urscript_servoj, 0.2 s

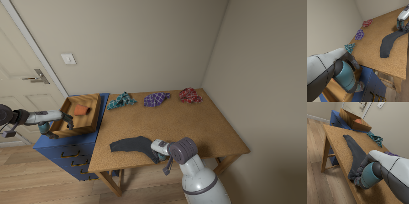R joints 8 12 -16 132 18 -84 -11, 452 -68 832, -1 -1 -100, 81 59 -1, 2, tips 19 44 153, 25 67 155, 6 65 153. L joints 26 83 -20 114 90 -48 -18, 565 430 992, 0 0 -100, -77 64 0, 50, tips 22 -23 153, 30 -93 155, 6 -93 155. Torso joints 524. Base. Head -6 41. Camera 166 -9 1506, 75 -8 -66, -10 -99 0
servoj([0.1358, 0.2145, -0.2803, 2.3066, 0.3176, -1.4718, -0.1978]) # right
rq_move(251) # right
set_thumb([0.019, 0.044, 0.153]) # right
set_index([0.025, 0.067, 0.155]) # right
set_middle([0.006, 0.065, 0.153]) # right
servoj([0.4582, 1.4520, -0.3573, 1.9939, 1.5728, -0.8310, -0.3131]) # left
rq_move(148) # left
set_thumb([0.022, -0.023, 0.153]) # left
set_index([0.030, -0.093, 0.155]) # left
set_middle([0.006, -0.093, 0.155]) # left
set_torso([0.524])
set_base([0.000, 0.000, 0.0000])
set_head([-0.1009, 0.7203])

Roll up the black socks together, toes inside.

servoj([0.2403, 0.2334, -0.3356, 2.2870, 0.3152, -1.6250, -0.1213]) # right
rq_move(255) # right
set_thumb([0.024, 0.071, 0.143]) # right
set_index([0.028, 0.047, 0.147]) # right
set_middle([0.006, 0.059, 0.150]) # right
servoj([0.4592, 1.4521, -0.3566, 1.9949, 1.5725, -0.8317, -0.3119]) # left
set_middle([0.006, -0.093, 0.154]) # left
set_base([0.000, 0.000, 0.0002])
